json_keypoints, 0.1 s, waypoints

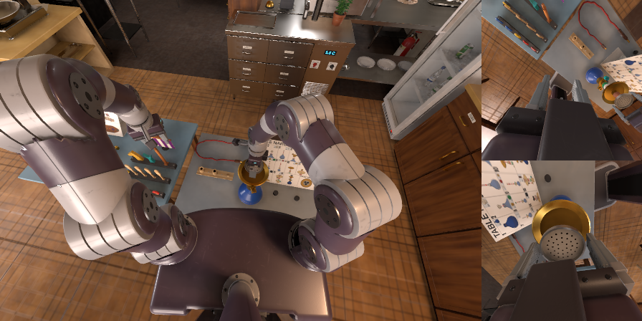R 390 -43 403, 0 0 -100, -99 16 0, 94. L 376 315 581, 14 4 -99, 37 -93 1, 46. Base. Camera 9 4 1120, 49 2 -87, 4 -100 0
{"right": {"points": [389.8, -43.4, 522.6, 445.8, -52.0, 402.5, 333.6, -33.9, 402.7]}, "left": {"points": [359.9, 309.9, 699.8, 388.3, 284.7, 581.3, 364.1, 345.7, 580.7]}, "base": [0.0, 0.0, 0.000]}

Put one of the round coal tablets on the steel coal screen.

{"right": {"points": [388.0, -42.8, 530.0, 444.3, -52.0, 410.1, 332.1, -33.9, 409.9]}, "left": {"points": [359.2, 309.9, 700.0, 387.6, 284.7, 581.5, 363.3, 345.6, 580.9]}, "base": [-0.1, 0.7, 0.000]}
